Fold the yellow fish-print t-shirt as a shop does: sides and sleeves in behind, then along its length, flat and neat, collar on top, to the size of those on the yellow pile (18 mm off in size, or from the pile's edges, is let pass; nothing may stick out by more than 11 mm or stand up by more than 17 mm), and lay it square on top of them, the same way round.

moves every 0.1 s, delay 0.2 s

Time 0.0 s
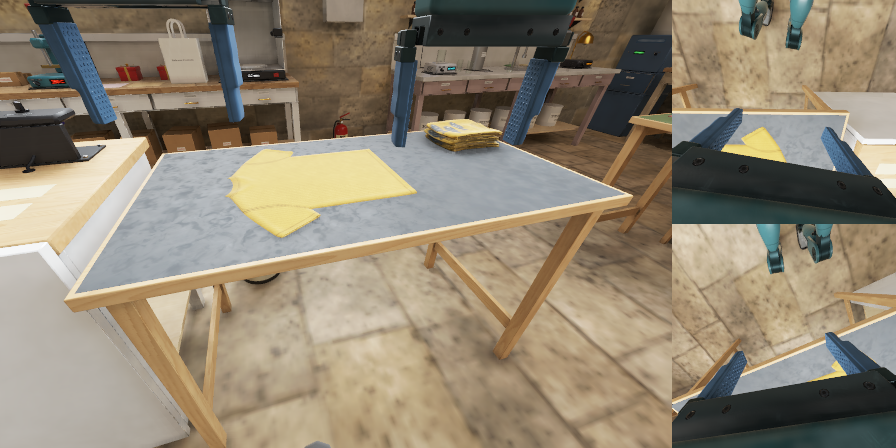C535 R529524321500600500400500494110e586484276 L458517318500600500400500495110e410479264 E497535

hold
R500498500 L500498500
R500492500e500492500 L500492500e500492500
R500484500e500484500 L500484500e500483500
R500477500e500478500 L500478500e500478500
R500473500e499477500 L500474500e501478500
R500474500e499478500 L500474500e501478500
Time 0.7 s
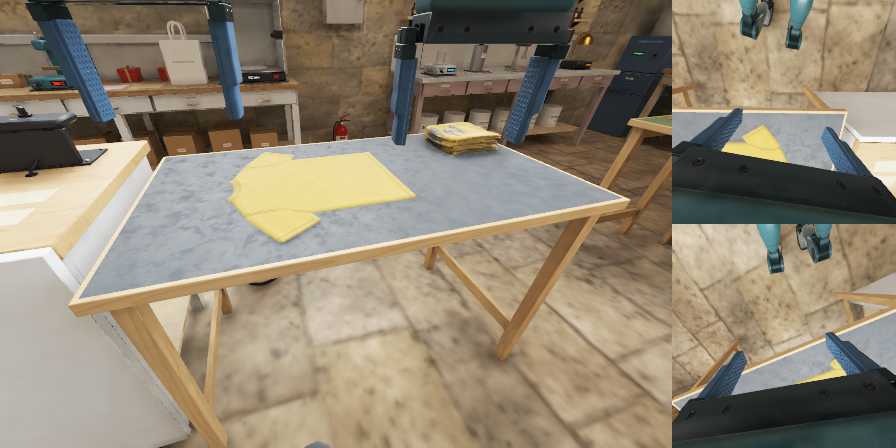C535 R529524321500600500400500494110e586485276 L458516318500600500400500495110e410480264 E497535

R500478500e500478500 L500477500e501479500
R500479500e500479500 L500478500e500479500
R500480500e500479500 L500480500e500479500
R500480500e500479500 L500480500e500479500
R500480500e500479500 L500479500e500479500
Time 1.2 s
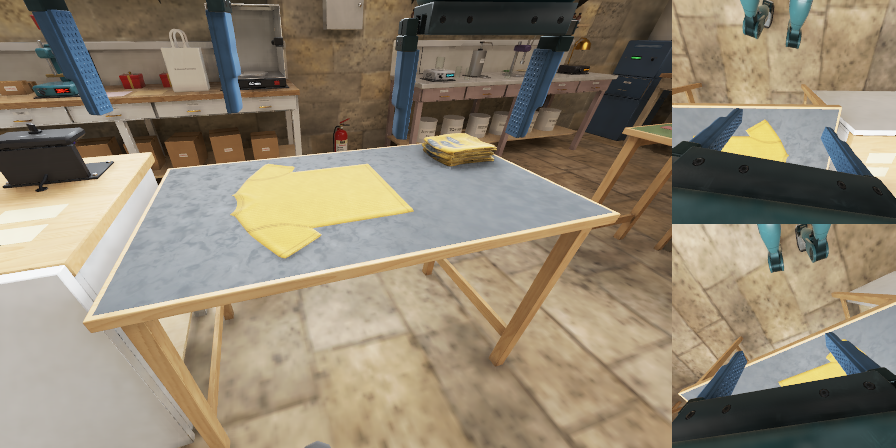C535 R529522321500600500400500494110e585485276 L458515318500600500400500495110e410480264 E497535

R500480500e500479500 L500479500e500479500
R500484500e501480500 L500484500e498480500
R500491500e502485500 L500492500e498485500
hold
hold
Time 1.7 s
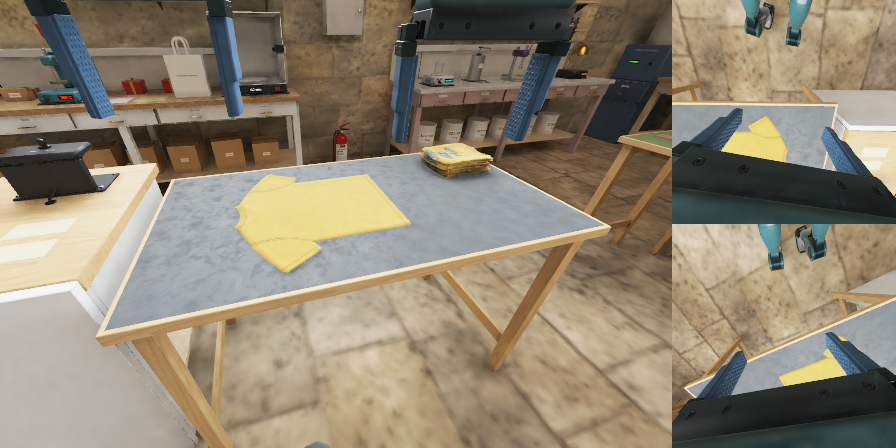C535 R529523321500600500400500494110e586485276 L458516318500600500400500495110e410480264 E497535

hold
hold
hold
B502499501
B508496503
B517492505
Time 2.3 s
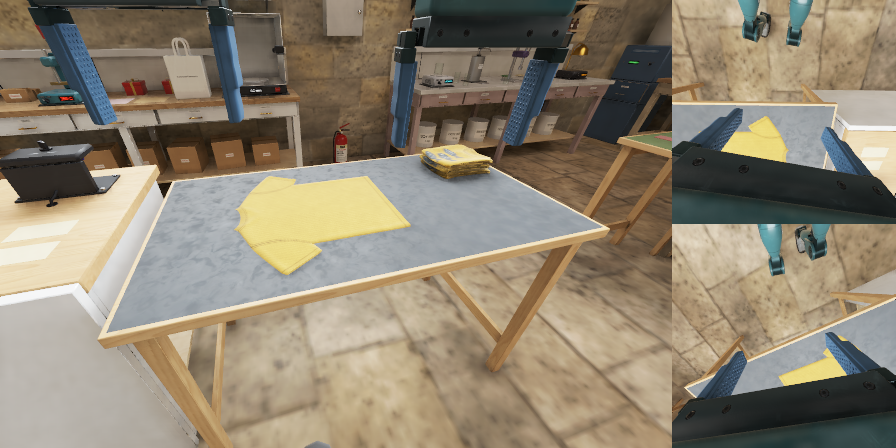C535 R529524321500600500400500494110e586484276 L458517318500600500400500495110e410479264 E497535

B527487508
B535483510
B542480512
B548477514
B553475516
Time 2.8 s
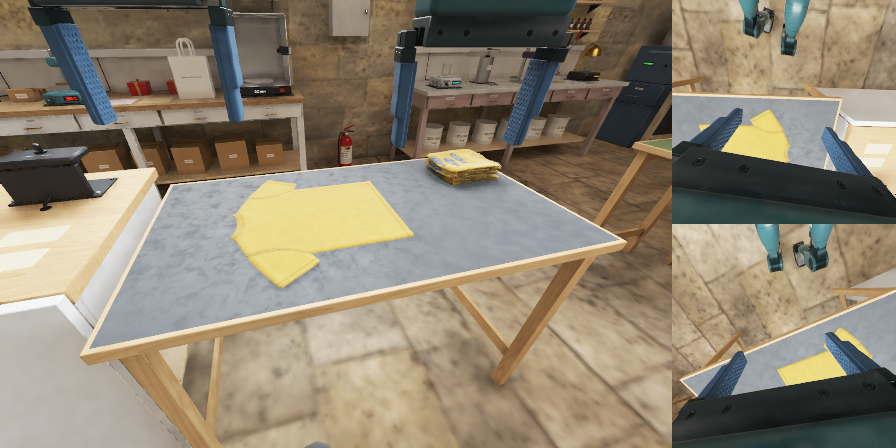C535 R529524321500600500400500494110e585484273 L458517318500600500400500495110e409479262 E497535

B558472518
B562471519
B563470519
B564470519
B564470520
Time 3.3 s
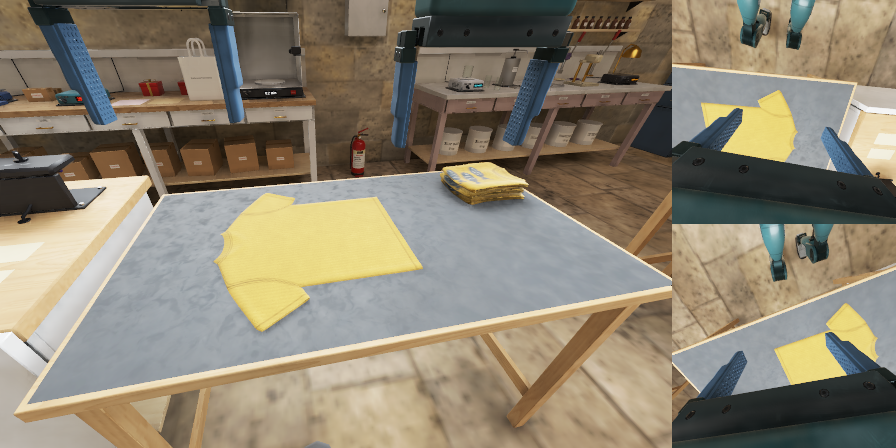C535 R529524321500600500400500494110e585484272 L458517318500600500400500495110e408479261 E497535

B562471519
B559472518
B554474516
B549477515
B543480513
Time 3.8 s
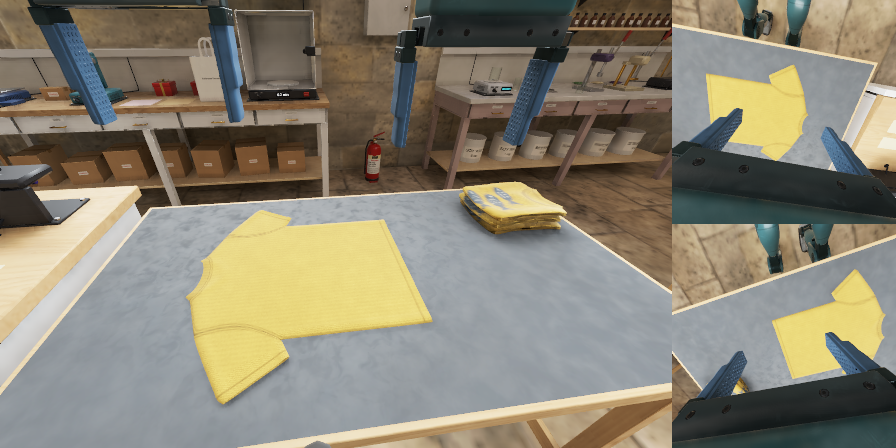C535 R529524321500600500400500494110e585484272 L458517318500600500400500495110e408479261 E497535

B536483511
B528486509
B520490506
B511495503
hold
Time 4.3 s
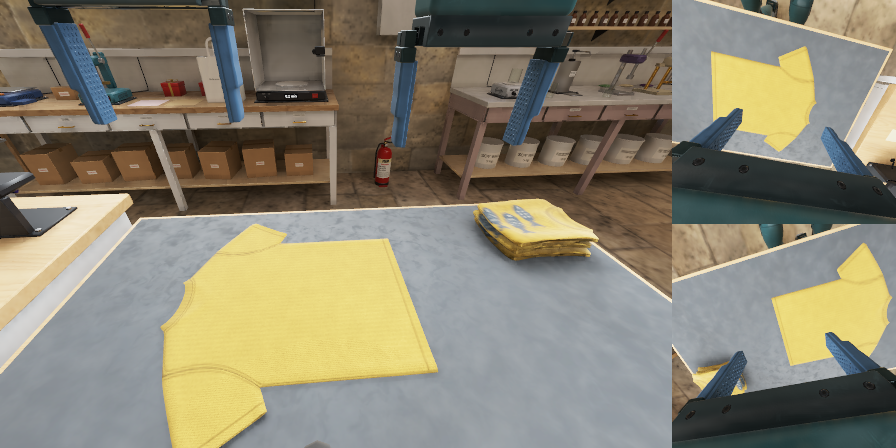C535 R529524321500600500400500494110e585484274 L458517318500600500400500495110e409479263 E497535

hold
hold
hold
hold
hold
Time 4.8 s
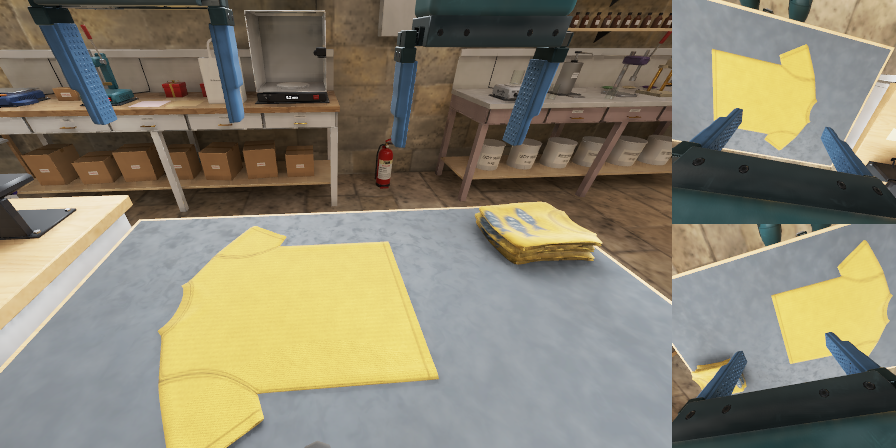C535 R529524321500600500400500494110e586484276 L458517318500600500400500495110e410479264 E497535

hold
E501507
E505527
E510553
E513568
E512561
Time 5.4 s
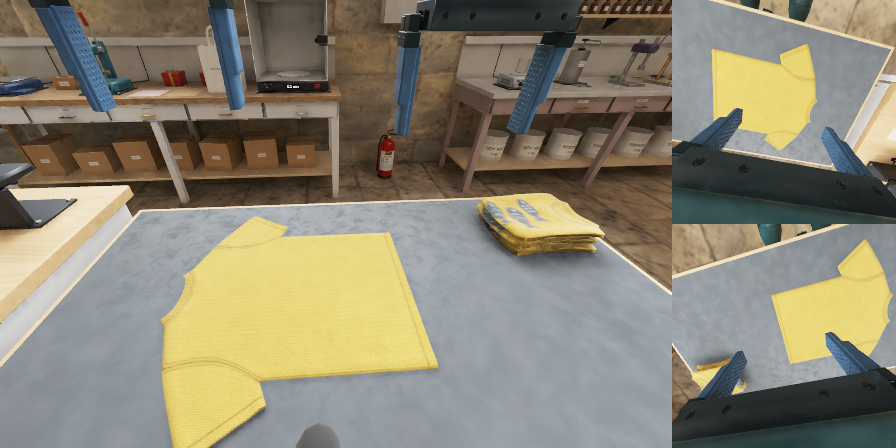C538 R530523321500600500400500495110e586483275 L459516319500600500400500496110e410478265 E497538

hold
hold
hold
hold
hold
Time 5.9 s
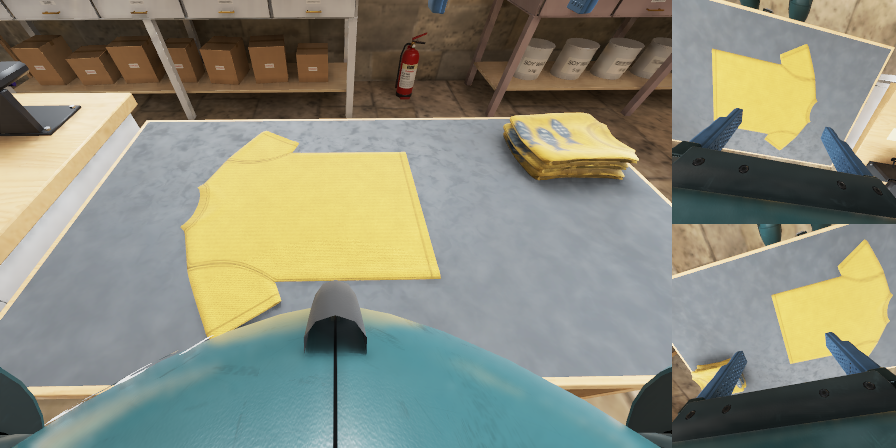C552 R534518322500600500400500500110e588478274 L463511323500600500400500501110e412474272 E500552

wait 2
R500502501500502500500 L500502502500498500500
R500504503500504500500 L499504504501496500500e498503504
R500506505501506500500 L499506506501494500500
R500507507501507500496 L499508508501493500496
R500509508501509500500 L499510510502491500500e497505506
R500510509502511500497 L498511511503489500497e495508509
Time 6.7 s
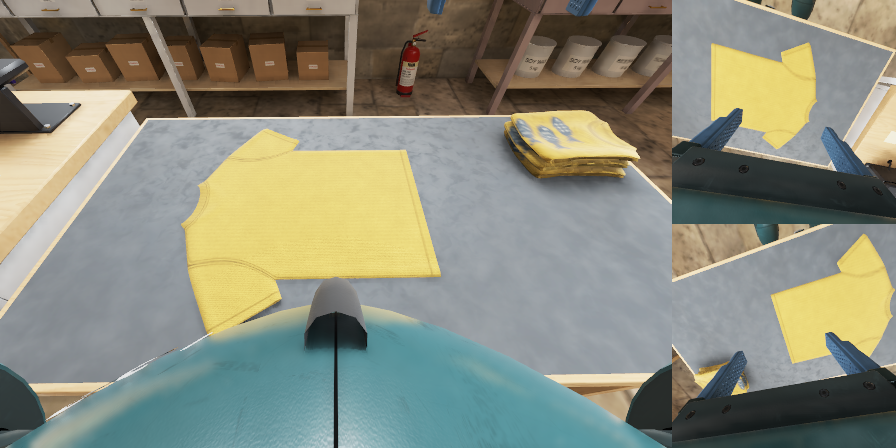C552 R534520323500600500400500505110e588478274 L463513324500600501400500495110e411474273 E500552

R500512511502513500500 L498513513503487499500e496506507
R500513511502514500496 L498515515503486499496e499503505
R501515513502516501500e500505507 L498516517503484499500e498505508
R500517515502517501497e502508510 L498518518503483499497e496509511
R500517516502518501500 L497519519504482499500
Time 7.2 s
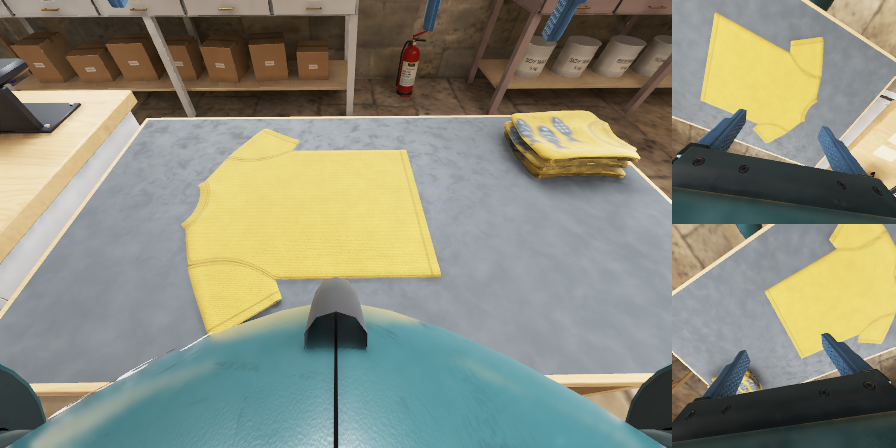C552 R534525328501600503403500526100e587478275 L462519331500600506403501475100e410477276 E500552

R500517515503518501497 L497519519504482498497
R500516514503518501500e500506508 L497518518504482498500e498507508
R501517515502518502497e502510511 L497518519504482498497e497510511
R501518516502518502500e500508510 L497519520504482497500
R500518515503518502497 L497519520504482497497
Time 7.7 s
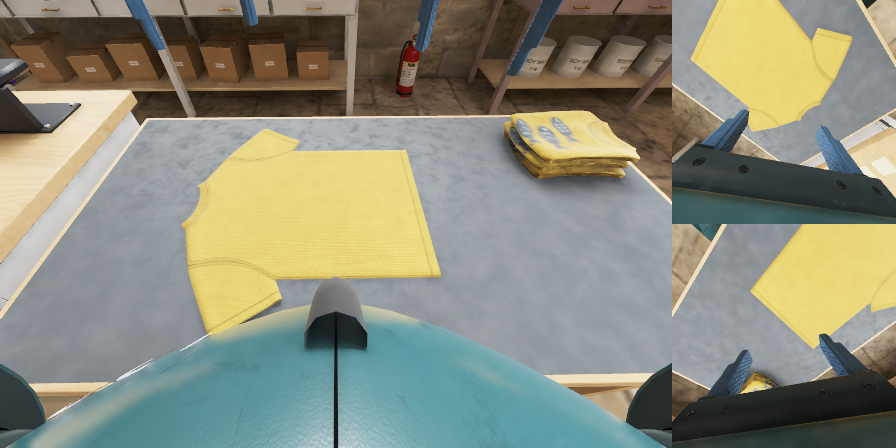C552 R534534336501600507417497555094e587482280 L461529341500599512417506445094e409481281 E500552

R499516514503518502500 L497518518504482497500
R500517515502519502496 L497518518504482497496
R501517516502518502500e497507509 L497519519504482497500e500508509
R500517515502518502497e500510511 L497519520504482496497e498512512
R500517515503518502500e499509510 L498518519504482496500e497514512
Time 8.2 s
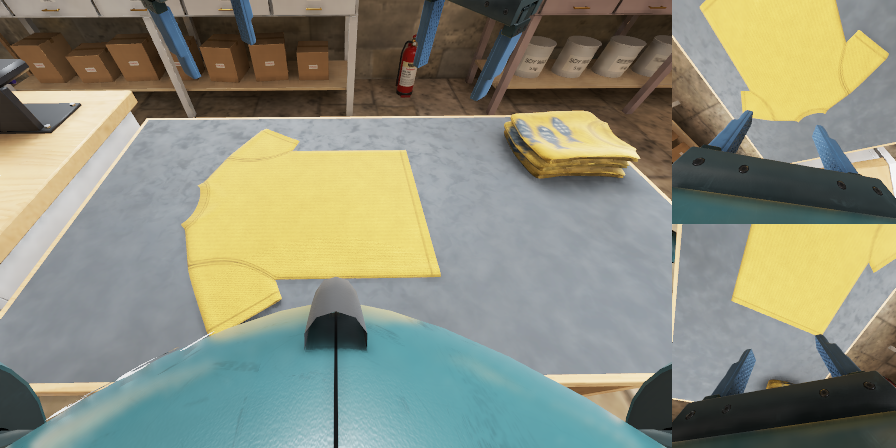C552 R534543344500599511440491580084e586484284 L460538351500598518440515421084e409484285 E500552

R500517515503518503497e499510510 L497518519504482496497e497514512
R500517515502518503500e501512511 L497519519504482495500
R501517515502518503497e501514512 L497518519504483495497
R501518515503518503500 L498519518504483495500e501511510
R500517515503518503497 L497519519504482495497e499515511
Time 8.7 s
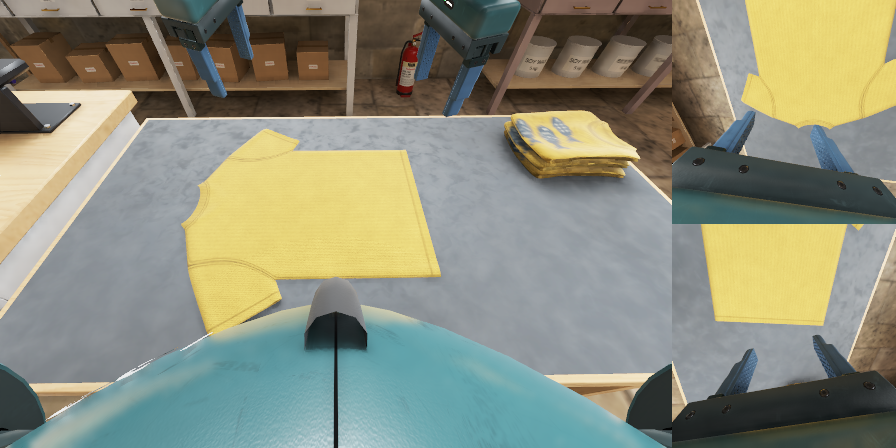C552 R535552352500599515470486594078e585490290 L458548361500597525470524408078e409491291 E500552

R499517515502518503500e497510509 L497518519504482495500e500514511
R500517515502518504496e500515511 L497518519504483495496e503511509
R501517515502518504500e500513509 L498519519504483494500e502512509
R501517515503518504497 L497519519504483494497e500515510
R500517515503518504500 L497519519504483493500e501515510
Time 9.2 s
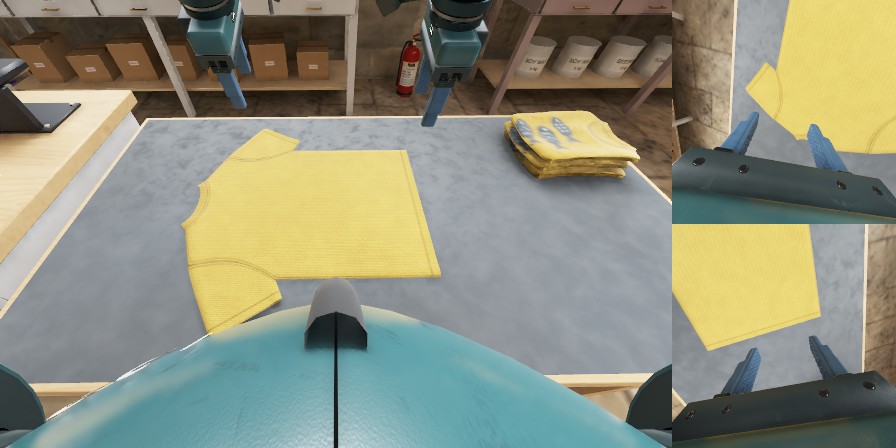C552 R535562360500598519504481598068e584496295 L457558371500595532504532405068e410497297 E500552

R499517515502517504497e496510508 L497518519504483493497
R500517515502517504500e496512509 L498518518504483493500
R501517515502518504497e497513509 L497518518504483494497e504514509
R501517515503518504500e496512508 L496519519504483493500
R500517515503517505497e495511508 L497518519504483493497
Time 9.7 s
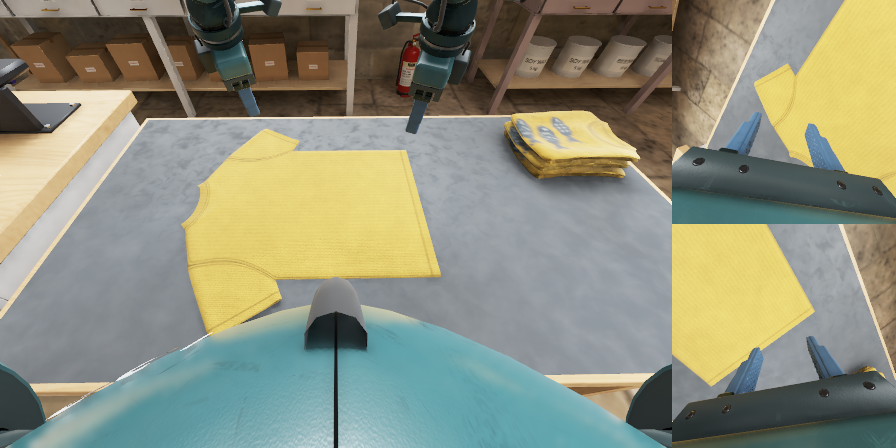C552 R535571368500597523537479591062e582501300 L455568381500592538537535414062e411504302 E500552

R500517514502518505500e496514508 L498518519504484492500
R500517514502518505496e498517509 L498518518504484492496
R500518515503517505500 L496519519504483492500e505517508
R500517515503517505497 L497518519504484492497
R500517515502517505500 L498519518504484492500
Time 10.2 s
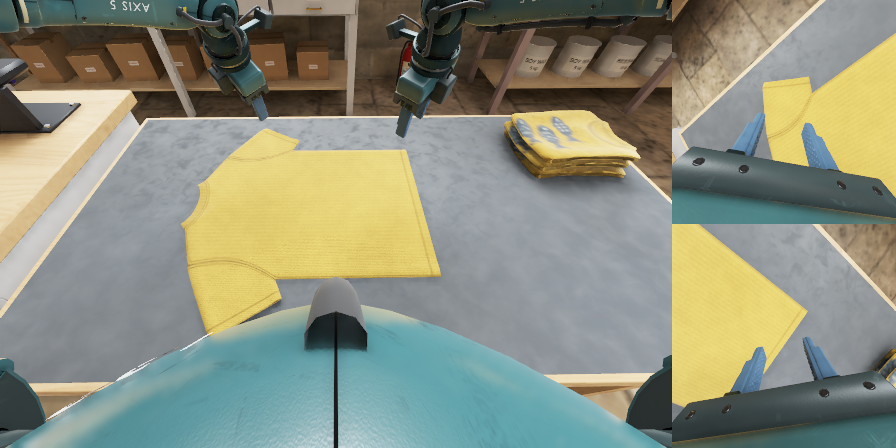C552 R535580376500596527566480572052e580509305 L454578391500590544566533432052e414511306 E500552

R500516515502517506497 L497518518504484492497
R500517515503518506500 L497518519504484491500
R501517515503518506497 L497518519504484490497
R500517514502517506500 L497518518504485491500
R501517514502516506497 L497518518504485491497
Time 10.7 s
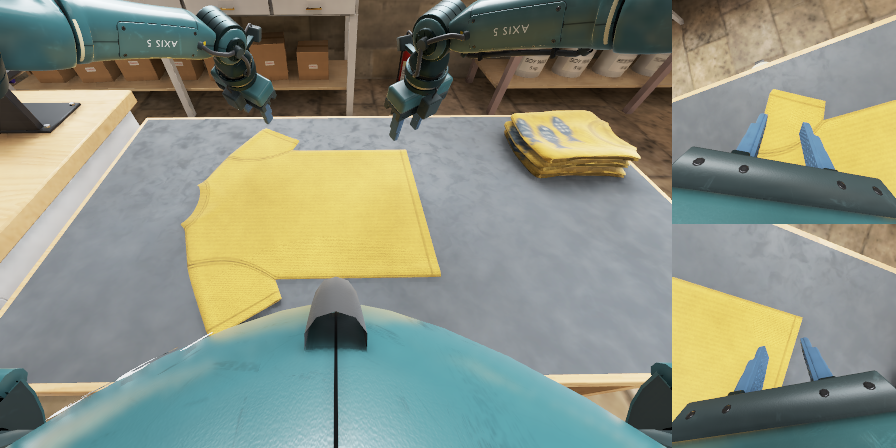C552 R535588384500595531587485546046e576515308 L452587402500587550587525458046e418520311 E500552

R500516513502515505500 L498516517504486491500
R500514513502514505500 L498515515503487492500
R500512511502512505500 L498513513503489493500
R500511509502511504497 L498512512503490494497
R500509508502510503500 L498510511503492494500
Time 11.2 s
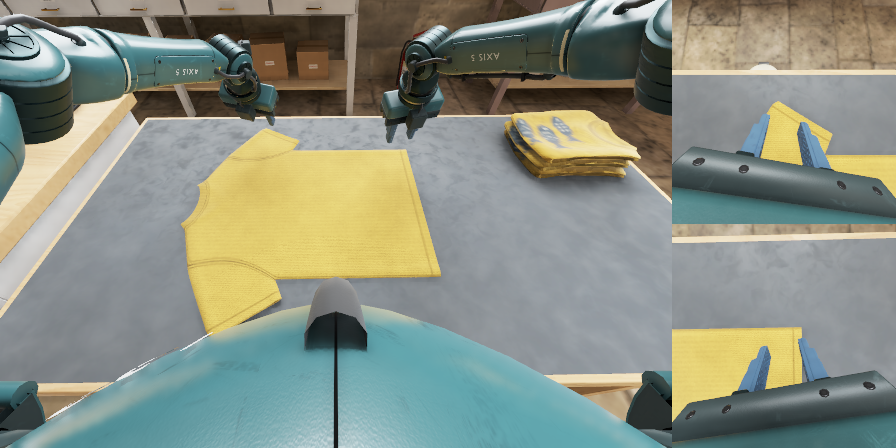C552 R535597391500594535598493519040e571522311 L451596411500583555598511484040e424530314 E500552

R500507506501508503500 L499508509502494495500
R500506505501506503500 L499506507501495496500
R500504504501504502500 L499505505501496498500
R500503502500502501500 L499503502501498499500
hold
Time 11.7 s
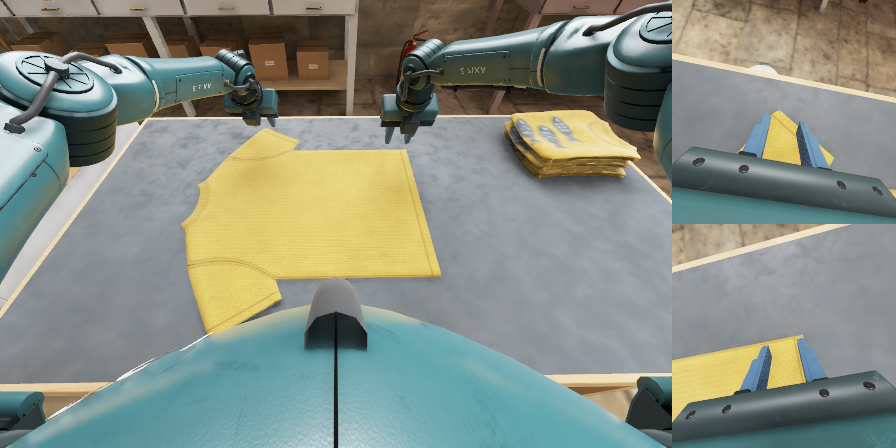C552 R535601395500593537600499502037e569526313 L450601416500581558600501498037e429538315 E500552

hold
hold
R500502501 L500502500
R501504501 L500505500
R501507501 L501508500
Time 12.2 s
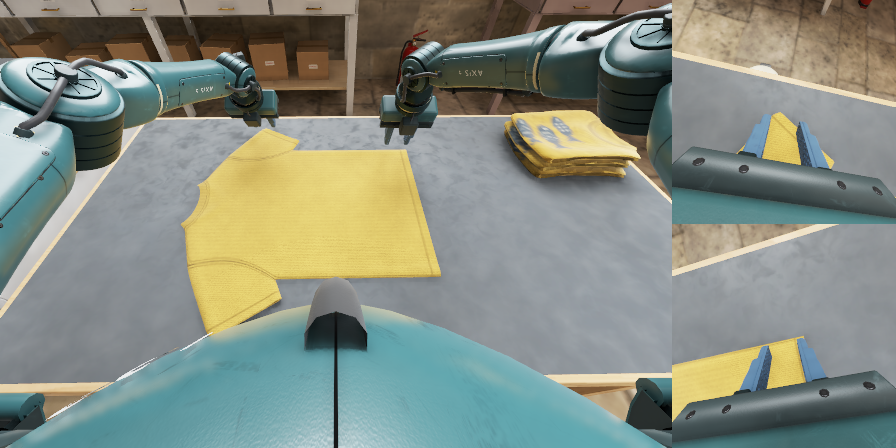C552 R535602396500593537600500500037e568527313 L450602417500581559600500500037e430539315 E500552

R501509501e502510501 L500509500
R501511501e503512500 L500510500
R502510501e501510501 L500510501
R501508501e499507501 L501508501
R500506501e500506500 L500506500
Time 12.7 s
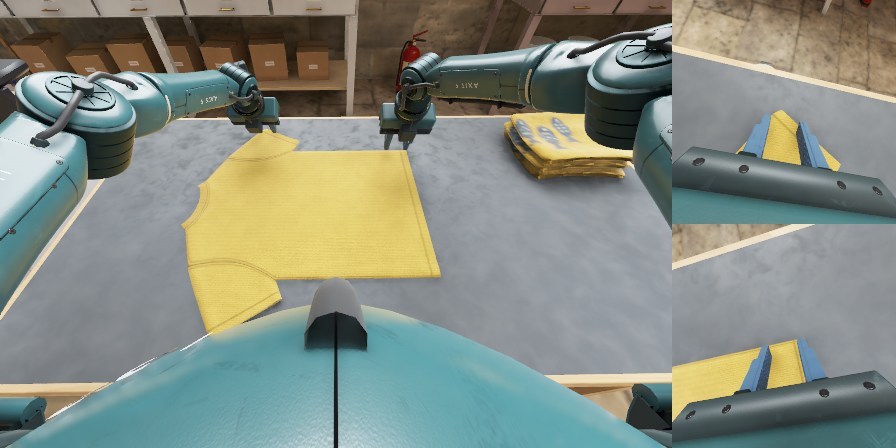C552 R536607396500593537600500501037e569531313 L450607417500581559600500500037e431542315 E500552

R500503500 L500503500500500500497
hold
R500500500500500500497
R500500501
hold
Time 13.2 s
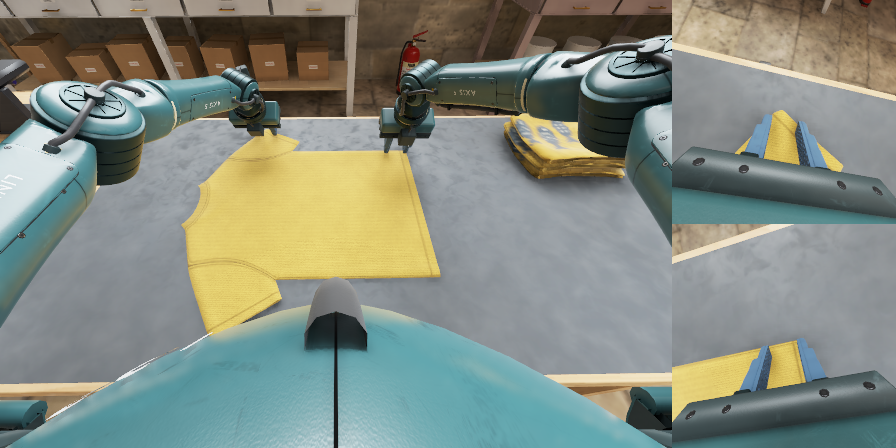C552 R536609397500593537600500501037e569534314 L450608417500581559600500500034e432544315 E500552

hold
hold
L499502500500499500503
R500501500500500500503 L499503500
R500503500 L500504500499500500497
R501504500 L500506499
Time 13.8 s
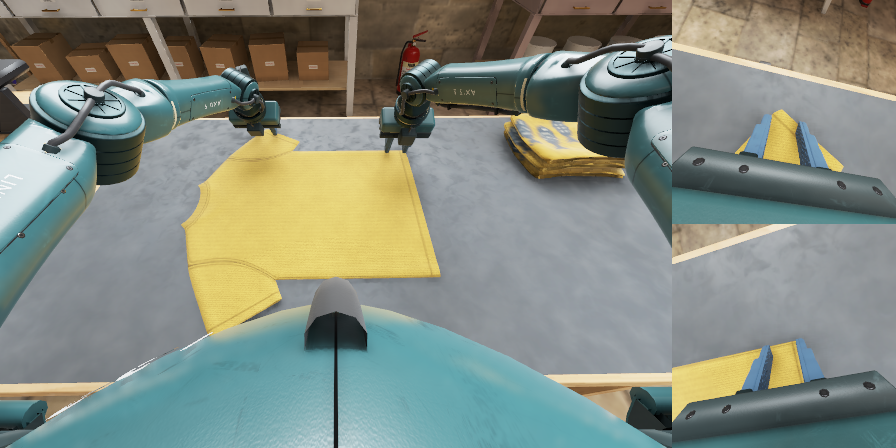C552 R536609397500593537600500501034e568534314 L450608417500581559600500500036e432544315 E500552

R500504500500500500497 L500507499
R500504500 L499508499
hold
L499508499499500501500
hold
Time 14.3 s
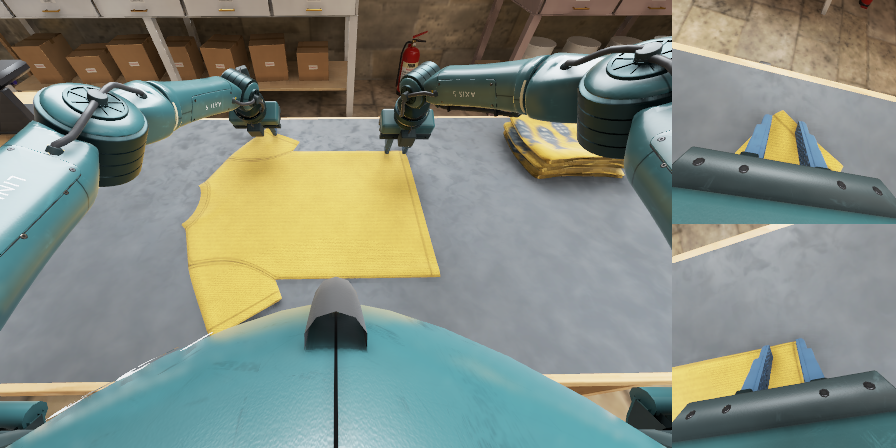C552 R536610397500593538600500501034e568534314 L450608418500580559600499500034e432544315 E500552

L499508499499500500503
R500504500499500500503
hold
hold
R500504501500501500497
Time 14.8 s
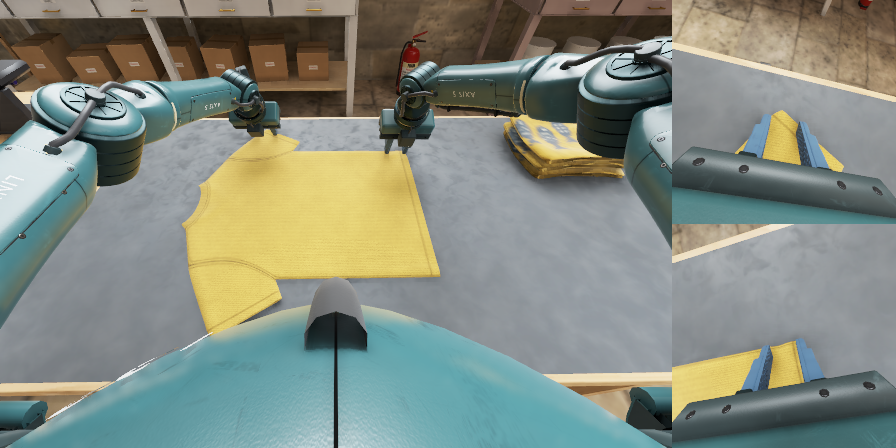C552 R536610397500593538600500501036e568534314 L450608418500580560600499500036e432544315 E500552

hold
R500504500499500500497 L500508499498500501493
R499504500
R498504500499500501495 L500508499499500500494
R497504500 L499508499499500500500
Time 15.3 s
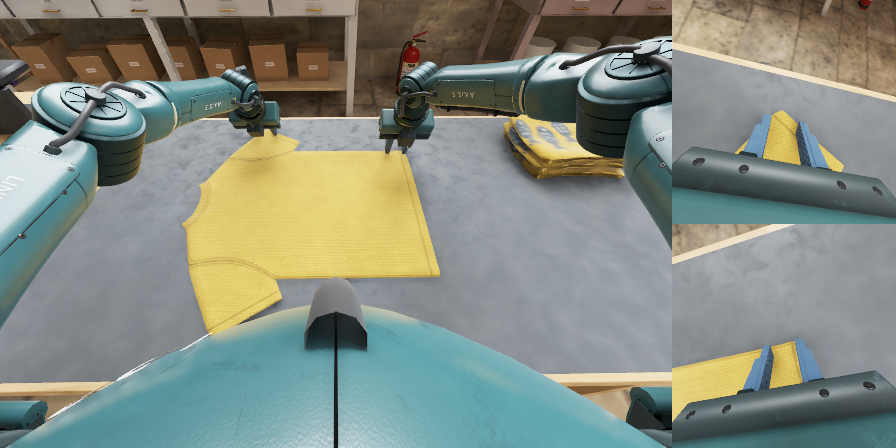C552 R536610397500593538600500500031e568534314 L450608418500580560600500500031e432544315 E500552

R497504500500500500496 L498508499499500501497
R497504500
R497504500499500500495 L499507499498500500494
R497504500
R497504500499500500496 L499507499499500501496
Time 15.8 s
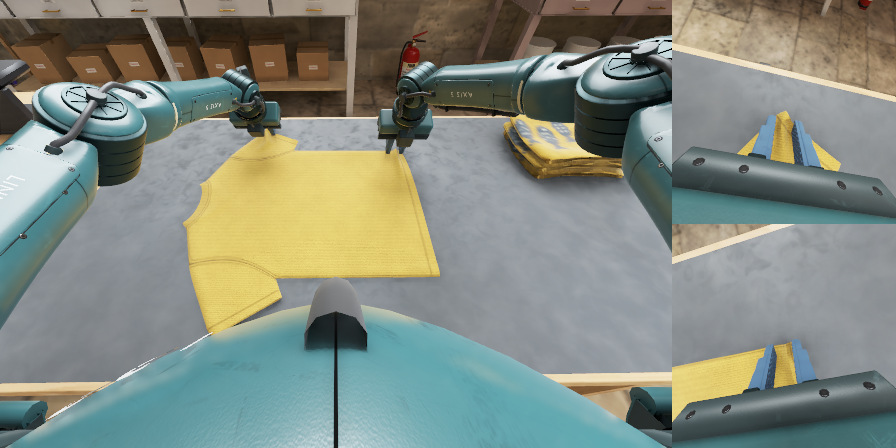C552 R535610397500592538600500500023e568534314 L451608418500580560600500500024e432544315 E500552

R497504500 L499507499499500501500
R497504500500499501496 L499507499499500500495
R496504500
R497504500499500500497 L498507499498500501497
R497504500
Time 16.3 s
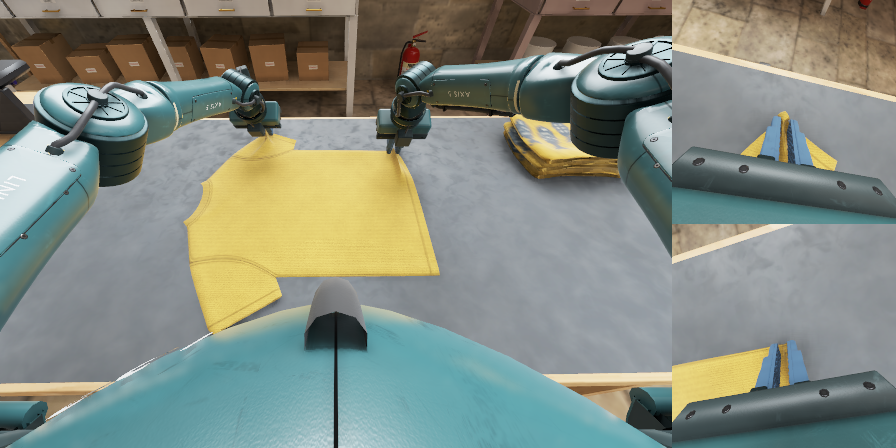C552 R534610397500593538600500500011e567534314 L451608418501580560600499500010e432544315 E500552

R497504500499500500497 L499507498499500500497
R496504500 L499507498499499500500
hold
R497504500 L499506499
R497504500
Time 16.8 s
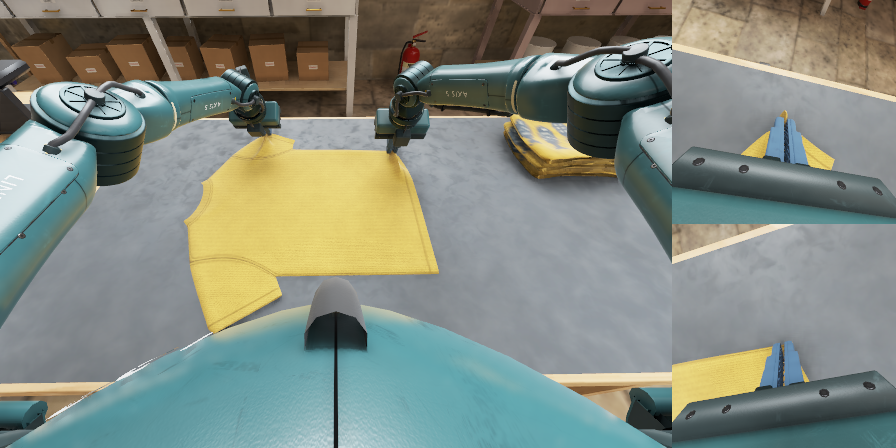C552 R533610397500593538600500500004e566534315 L451608418500580560600499500003e432544315 E500552

R497504500500500500490
hold
hold
hold
hold
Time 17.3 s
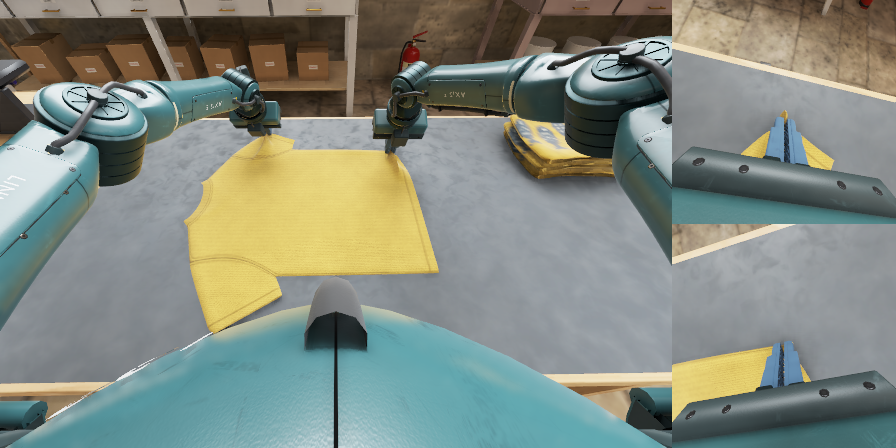C552 R533610397500592538600500500003e566534315 L451608418500580560600500500003e433544315 E500552

R499503500 L499504499
R499502500 L499501499
R499500500501500501500 L499497499500500500500
R500498499502500501500 L499492499
R500495499502500500500 L499486498501500500500
R500493499502499500500 L500483497501500500500
R500491498503500500500 L499481496502500500500
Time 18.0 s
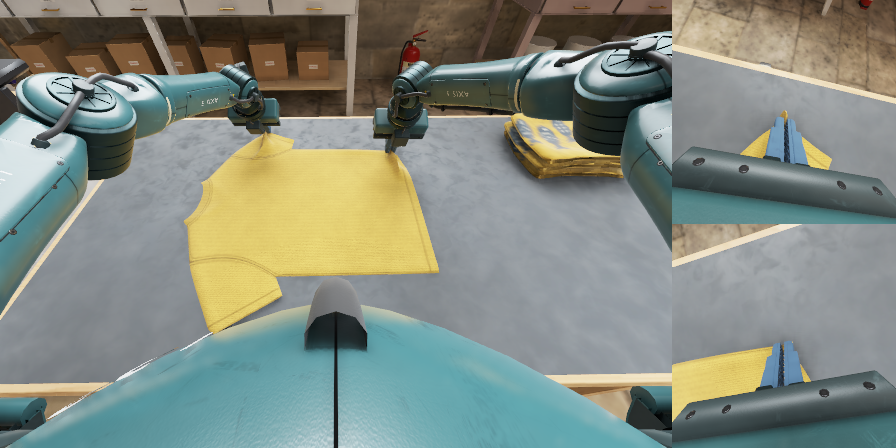C552 R533609397500592540600500500003e567533314 L450606417500580560600500500003e431542315 E500552

R500490497504500500500 L500480495e485484497
R500490496504500499500 L500478493502500500500e483484497
R500490496504500500500 L501478491e482483494
R500490495503500500500e511493496 L500478489502500500500e484479494
R501490494503500500500e512494496 L500479487502500500500
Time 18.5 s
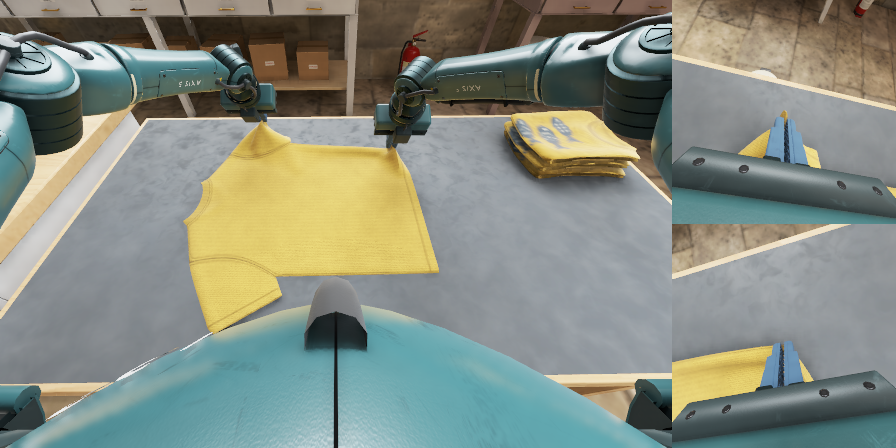C552 R532604395500589545600500500003e570528313 L450595414500578562600500500003e423533314 E500552

R500491494504500500500e510492496 L500480486e483482492
R500491494504500500500e509490496 L500481485501500500500e481489491
R500492492504500500500e509492496 L500481484502500500500e482487491
R500492491504500500500e511493495 L501483483502500500500
R500492491504500500500e512496495 L501484481502500500500
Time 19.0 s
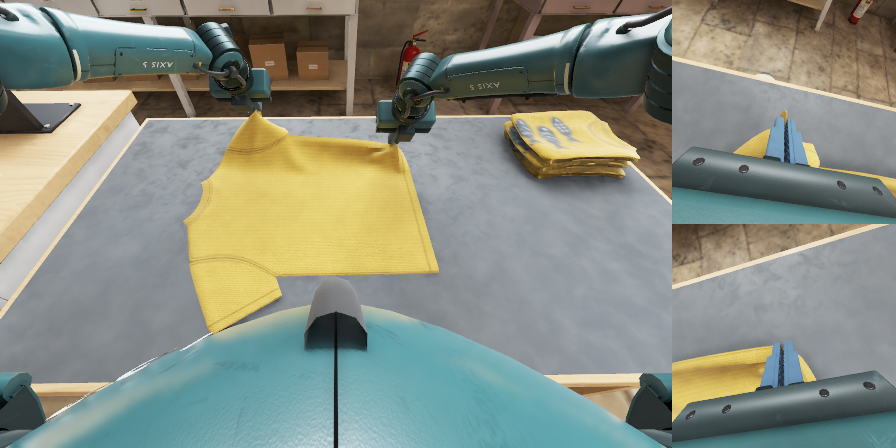C552 R533599392500586551600500500003e576523311 L450584406500576565600500500003e414523310 E500552

R501493491503500500500e511498496 L500485480502500500500
R500494490503500500500 L500486479
R500493490504500500500 L500488478501500500500
R500494490504500499500 L500490477502500500500e483494488
R501495489504500499500 L500491476502500500500e480500488
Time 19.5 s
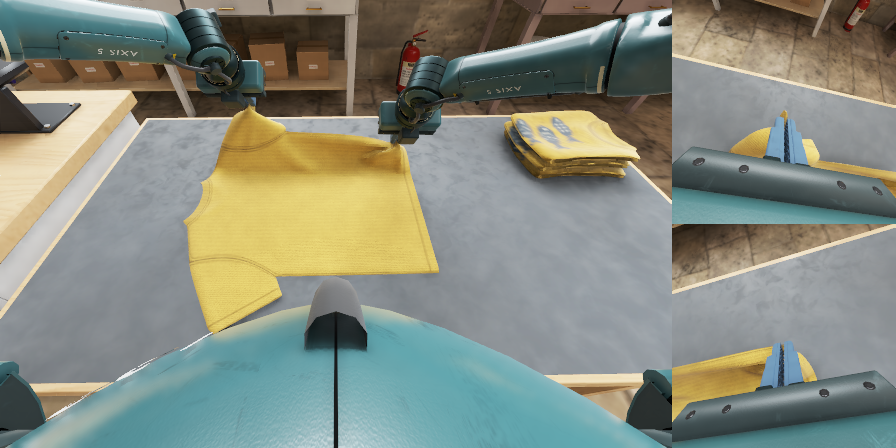C552 R532595387500582557600500500003e581521308 L450576396500574567600500500003e406515304 E500552

R500497489503500500500 L501492477502500500500
R500497489503500500500e510501496 L501494476
R501498488504500500500e512505496 L500496476501500500500
R501498488504500500500e511505496 L500497476502500500500
R500498489504500500500 L500499475502500500500
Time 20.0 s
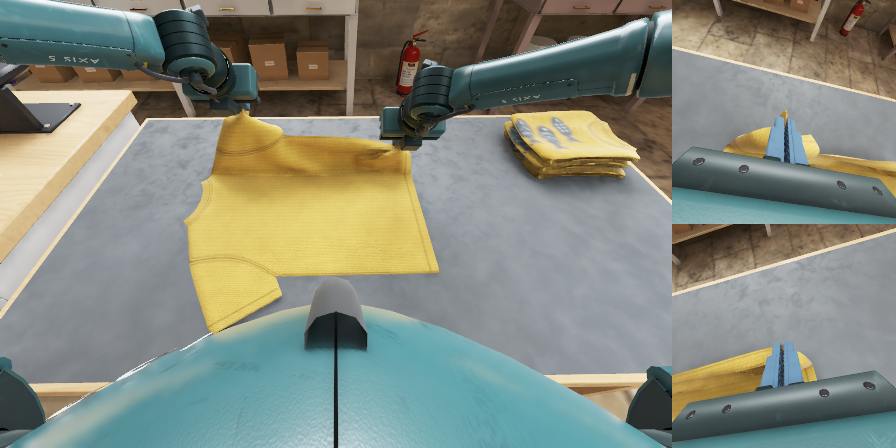C552 R533593381500578562600500500003e586518306 L450572383500571570600500500003e397512298 E500552

R499499489504500500500 L500501475502500500500
R500500489504500500500 L500502476
R501501489503500500500 L500503478501500500500
R500502490503500500500 L501504480501500500500e493500494
R500501492503500500500 L501505482501500500500e495500495
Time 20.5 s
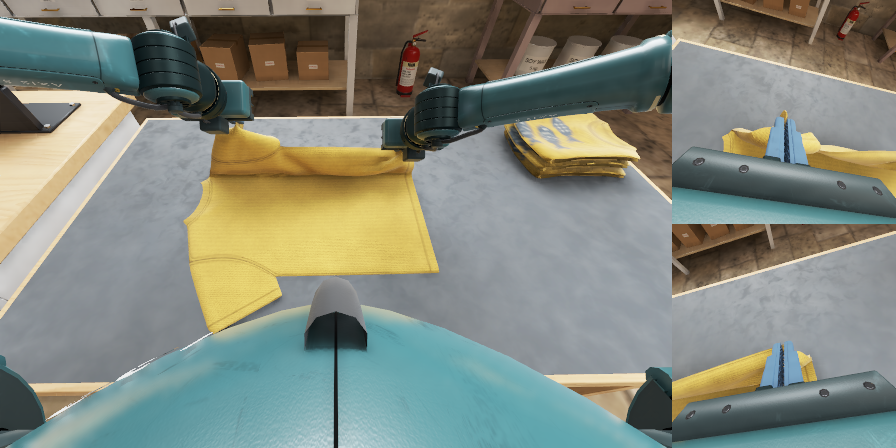C552 R533592375500573568600500500003e590520304 L450572370500569573600500500003e391512292 E500552

R500501494502500500500 L500505486501500500500e496501496
R500502495502500500500 L500504489501500500500
R500502496 L500504491
R500502496501500500500 L500503493
L500502497
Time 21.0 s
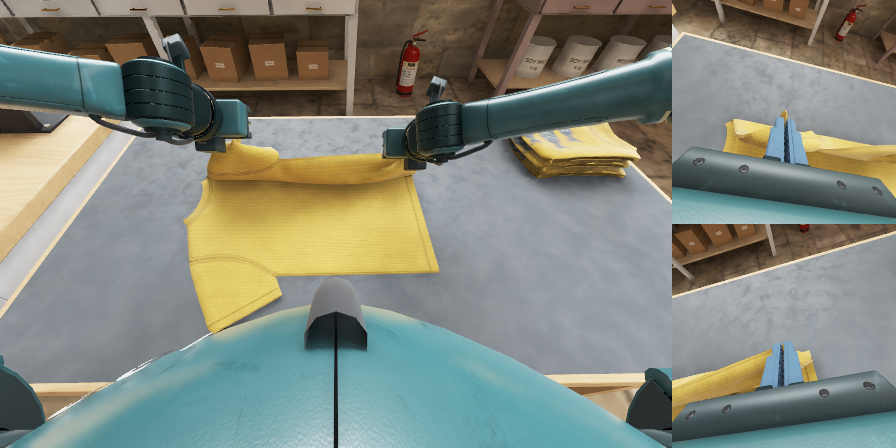C552 R533592371500570571600500500003e593521303 L451574362500567574600500500003e388512290 E500552

L500501499
hold
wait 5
L500500500501500500500
hold
hold
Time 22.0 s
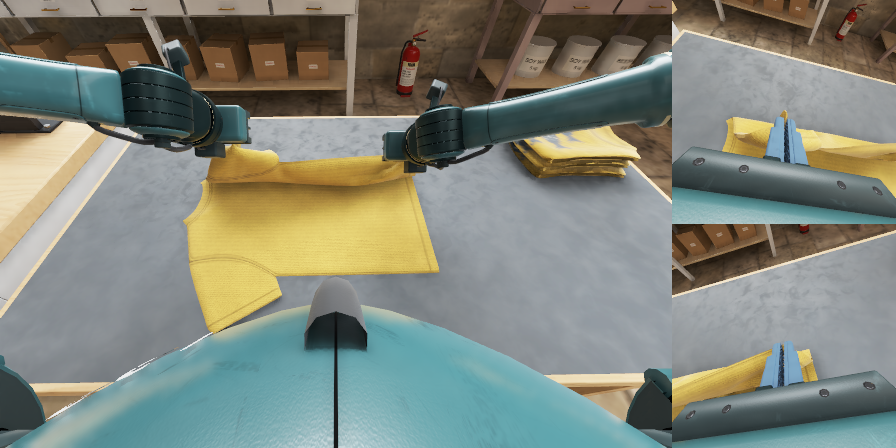C552 R533593370500570572600500500003e593521303 L450575361500567574600500500003e387513289 E500552

hold
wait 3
L500502500
R500502500501500500500 L500504500
R500503500502500500500 L500508499
R501504499502500500500 L500511499
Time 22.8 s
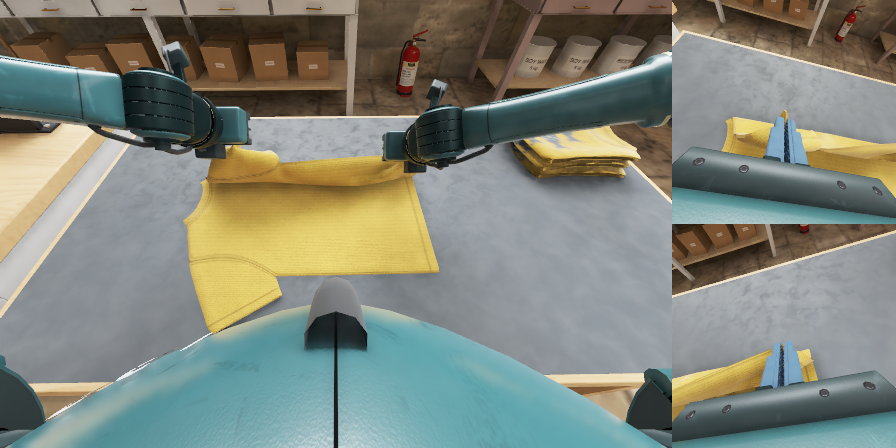C552 R533593370500569572600500500003e593521303 L450575361500567575600500500003e387513289 E500552

R501504499502500500500 L500513499501500500500
R500505499503500500500 L500514499
R500506499503500500500 L500515499501500500500e503506505
R500506499503500500500 L500515499
R500505499503500500500 L500515499501500500500
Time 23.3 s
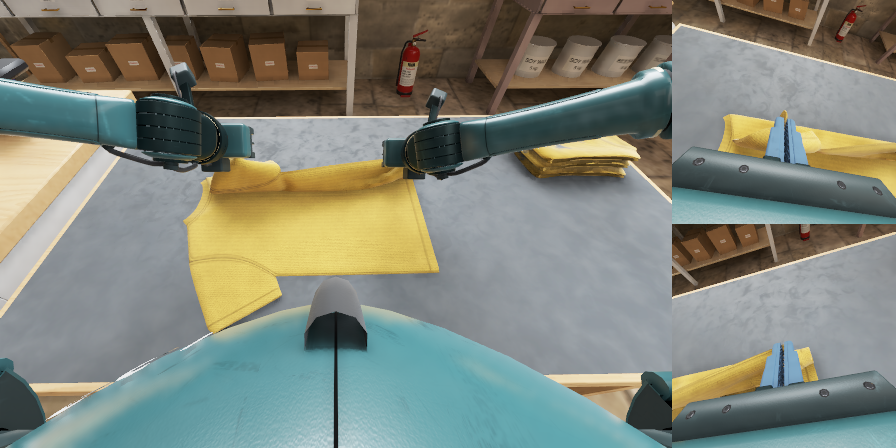C552 R533595370499566575600500500003e593524303 L450582360500566575600500500003e387517291 E500552

R500505499 L500515499
R500505499502500500500 L500513499501500500500
R500504500502500500500 L500511499
R500503500502500499500 L500509499e497513501
R500502500 L500506500e496514500
